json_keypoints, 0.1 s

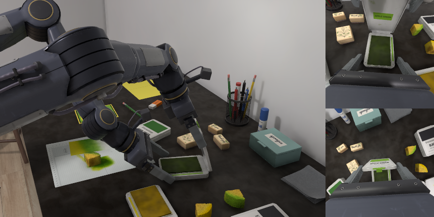R 699 -42 120, 42 -14 -90, -33 -95 0, 98. L 625 -16 20, 72 -24 -65, -33 -94 -1, 104. Camera 275 -697 581, 40 80 -45, 90 -44 0
{"right": {"points": [649.1, -25.3, 227.9, 718.6, 13.4, 120.4, 680.2, -98.1, 120.2]}, "left": {"points": [538.1, 12.9, 97.3, 604.3, -75.2, 19.0, 645.1, 42.2, 20.1]}}

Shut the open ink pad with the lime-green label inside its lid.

{"right": {"points": [652.6, -25.5, 229.5, 721.0, 12.8, 121.2, 682.6, -98.7, 121.6]}, "left": {"points": [535.5, 14.0, 98.4, 601.7, -74.2, 20.2, 642.5, 43.3, 21.2]}}
